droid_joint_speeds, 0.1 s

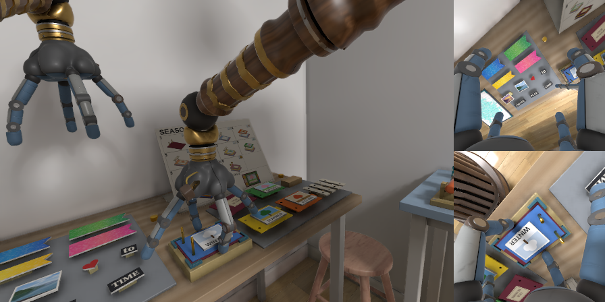R joints -100 74 110 90 -70 -71 5, 429 265 844, 0 3 -100, 100 -3 0, 94, tips 0 -57 179, 141 0 162, 0 56 179, -140 0 161. L joints 69 61 -66 108 66 -116 125, 623 462 1110, 5 -4 -100, 14 -99 4, 195, tips 0 110 179, 110 0 179, 0 -110 179, -110 0 179. Torso joints 439. Base. Camera 32 482 1125, 79 -58 -19, -60 -80 -8

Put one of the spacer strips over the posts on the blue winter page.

[0.00, 0.00, 0.00, 0.00, 0.00, 0.00, 0.00, 0.49, 0.000, 0.000, 0.000, 0.000, 0.000, 0.000, 0.000, 0.000, 0.000, -0.022, 0.000, -0.010, 0.00, 0.00, 0.00, 0.00, 0.00, 0.00, 0.00, 0.00, 0.000, 0.000, 0.000, 0.000, 0.000, 0.000, 0.000, 0.000, 0.000, 0.000, 0.000, 0.000, 0.000, 0.000, 0.000, 0.00]
